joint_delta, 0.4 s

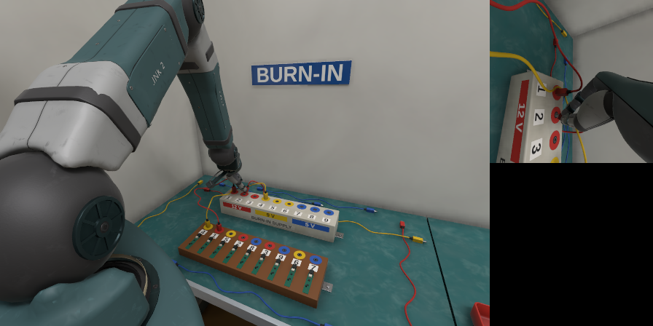R joints -32 50 105 -21 -42, 579 316 90, 43 -20 -88, 43 90 0, 0, tips 13 38 124, 18 47 124, 6 44 69. Torso joints 713. Base. Camera 62 -236 508, 64 66 -39, 70 -71 -6

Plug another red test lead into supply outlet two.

R501500500499499508t503492500i498517501m500500506 B500500500
